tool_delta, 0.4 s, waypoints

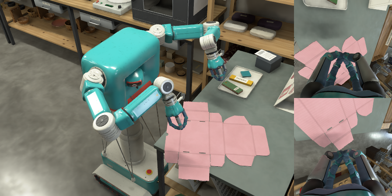R 94 1001 975, 33 91 -26, 11 -30 -95, 0, tips 0 -6 123, 9 0 122, 0 6 123, -9 0 122. L 334 1006 1321, 35 91 -24, 93 -30 19, 1, tips 0 7 123, 8 0 122, 0 -7 123, -8 0 123. Base. Camera 1206, -4 65 76, 100 6 0

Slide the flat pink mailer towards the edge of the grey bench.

R557537614500501500500t500504498i495500498m500494497r505500498 L507420591500500500499t500496499i496500498m500506497r504500497 B500500500
